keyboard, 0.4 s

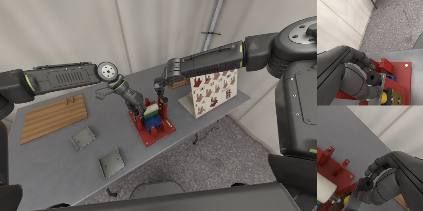R 6 401 431, 1 100 -1, -49 1 87, 31, tips 13 17 105, 20 61 106, 5 61 105, -8 34 54, -18 33 49. L -102 402 301, -2 100 0, -95 -1 31, 31, tips 13 -17 104, 21 -61 105, 6 -61 105, -8 -33 54, -18 -33 49. Base. Camera 1331, 0 77 64, 100 0 0

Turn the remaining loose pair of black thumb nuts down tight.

R> a1 r1 q25 x1 ring 0 0 1 little 0 0 1 L> a1 q37 x1 index -1 0 0
